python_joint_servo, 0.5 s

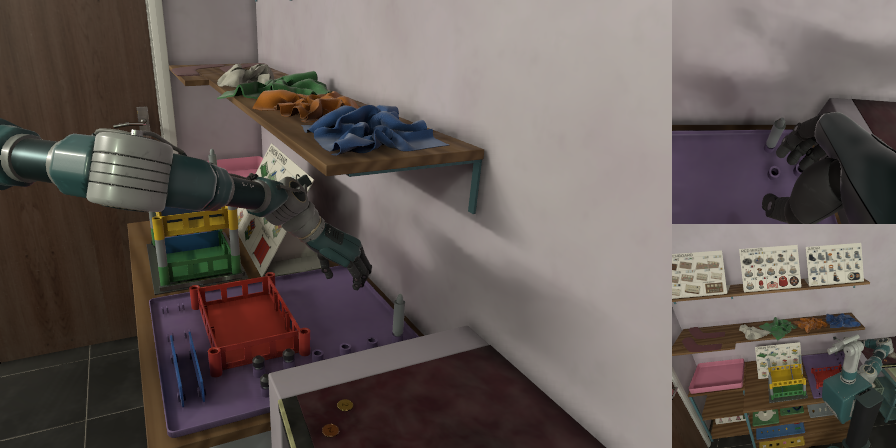R joints 99 71 -122 87 53 -43 97, 604 -465 172, 24 20 -95, 63 -78 0, 41, tips 15 18 124, 21 75 126, 4 75 125, -13 76 121, -28 78 109. Torso joints 748. Base. Camera -66 -1144 679, 64 67 -38, 73 -69 1
arm.servo_j([1.736, 1.236, -2.134, 1.522, 0.929, -0.749, 1.691])
arm.gripper.move(0.041)
arm.move_thumb(0.015, 0.018, 0.124)
arm.move_index(0.021, 0.075, 0.126)
arm.move_middle(0.004, 0.075, 0.125)
arm.move_ring(-0.013, 0.076, 0.121)
arm.move_little(-0.028, 0.078, 0.109)
torso.move(0.748)
base.move(0.000, 0.000, 0.000)

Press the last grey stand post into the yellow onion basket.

arm.servo_j([1.520, 0.958, -2.057, 0.864, 1.446, -0.515, 1.176])
arm.gripper.move(0.042)
arm.move_thumb(0.015, 0.019, 0.124)
arm.move_ring(-0.013, 0.075, 0.121)
